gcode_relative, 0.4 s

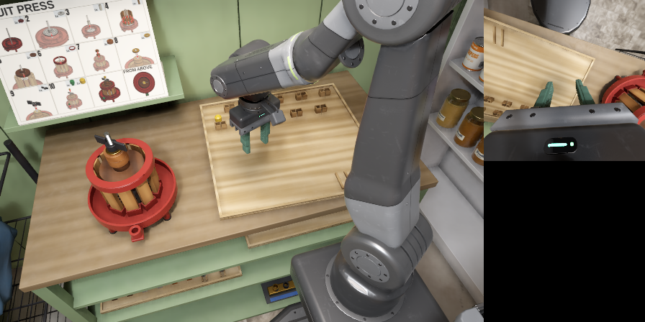R 408 136 222, 0 1 -100, -34 94 1, 44. Base. Camera -163 300 833, 64 -14 -75, -27 -96 -5

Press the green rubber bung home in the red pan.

G91 G1 X-10.2 Y-107.7 Z-31.2 A-0.1 B-0.1 C-2.2 S44.4
